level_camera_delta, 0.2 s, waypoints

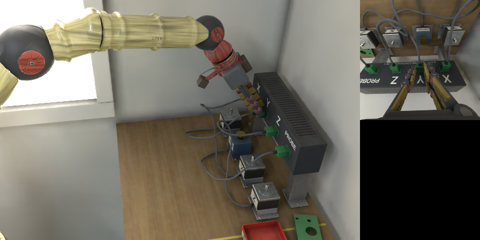R 220 639 895, 54 84 8, -16 1 99, 23. Camera 812, 1 61 79, 100 -1 0

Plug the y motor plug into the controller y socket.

R510502502501500498490
